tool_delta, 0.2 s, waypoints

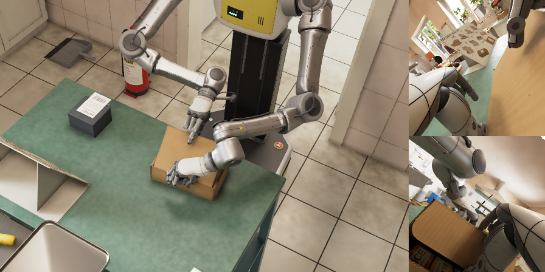R 32 1403 1208, -24 79 -56, -31 -61 -73, 48, tips 11 6 134, 16 94 135, 7 47 80, -11 43 71. L -14 1466 1065, -26 97 -2, 96 26 7, 30, tips 13 -19 134, 16 -83 135, 7 -47 81, -11 -43 71. Base. Camera 2362, 4 75 66, 100 -5 0

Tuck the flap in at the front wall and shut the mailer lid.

R500510512491501499485t501505500i500500500m499500501r500500500 L500501500500500500501t500500500i500501500m500500500r500500500 B500501500
